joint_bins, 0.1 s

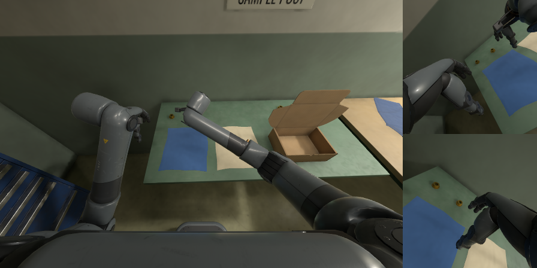R joints 44 12 -48 82 10 -78 59, 646 28 166, 2 1 -100, 100 0 2, 86, tips 17 -5 124, 28 97 125, 6 98 125, -17 98 121. L joints 7 18 -7 138 12 -105 19, 478 241 274, 0 0 -100, -100 1 0, 86, tips 17 5 124, 28 -97 125, 6 -98 125, -17 -98 121. Torso joints 745. Base. Head 0 52. Camera 125 0 693, 61 0 -79, 0 -100 0

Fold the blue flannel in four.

128 128 128 124 128 131 128 174 128 131 128 128 125 128 128 124 128 128 124 128 131 128 125 116 126 137 129 174 128 125 128 128 131 128 128 132 128 128 131 128 128 128 128 128 128 128
